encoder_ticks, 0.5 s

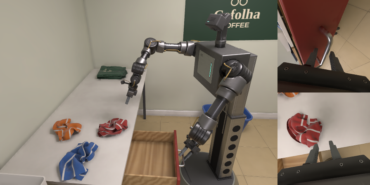R joints 100 11 -125 81 -57 -7 -5, 661 -158 981, 36 -9 -93, -24 -97 0, 34. L joints 42 18 -129 98 -37 -106 -113, 330 218 713, 76 28 -59, -64 19 -74, 38. Torso joints 825. Base. Camera 720 1139 1723, -10 -88 -46, -99 14 -4
3184,2168,630,2966,1401,1965,1994,34,2522,2255,583,3158,1627,846,761,38,825,0,0,2048

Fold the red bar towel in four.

3183,2168,630,2965,1401,1965,1994,34,2548,2329,632,3323,1615,887,744,38,826,0,0,2048
